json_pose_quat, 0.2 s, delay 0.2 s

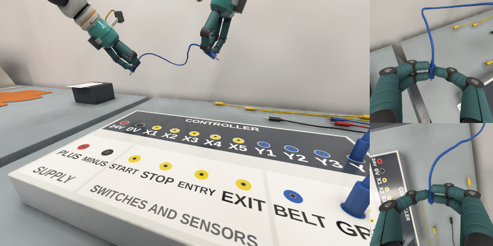R 651 -59 993, 15 28 -95, 89 -46 0, 5, tips 0 -13 130, 12 7 130, -12 11 132. L 729 161 955, 45 -51 -73, -74 -67 2, 7, tips 0 13 130, 12 -11 131, -12 -11 131. Base. Head 0 23. Camera 194 0 985, 92 0 -39, 0 -100 0
{"right": {"position": [0.651, -0.059, 0.993], "rotation": [0.084, -0.842, -0.514, -0.139], "gripper": 0.005, "thumb": [0.000, -0.013, 0.130], "index": [0.012, 0.007, 0.130], "middle": [-0.012, 0.011, 0.132]}, "left": {"position": [0.729, 0.161, 0.955], "rotation": [0.155, 0.852, -0.376, 0.330], "gripper": 0.007, "thumb": [0.000, 0.013, 0.130], "index": [0.012, -0.011, 0.131], "middle": [-0.012, -0.011, 0.131]}, "base": [0.000, 0.000, 0.000], "head": [0.001, 0.401]}

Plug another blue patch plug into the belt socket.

{"right": {"position": [0.659, 0.002, 1.070], "rotation": [0.139, -0.856, -0.395, -0.305], "gripper": 0.000, "thumb": [0.000, 0.006, 0.115], "index": [0.012, -0.006, 0.121], "middle": [-0.012, -0.007, 0.121]}, "left": {"position": [0.729, 0.161, 0.956], "rotation": [0.153, 0.852, -0.374, 0.333], "gripper": 0.000, "thumb": [0.000, -0.005, 0.116], "index": [0.012, 0.003, 0.122], "middle": [-0.012, 0.006, 0.120]}}
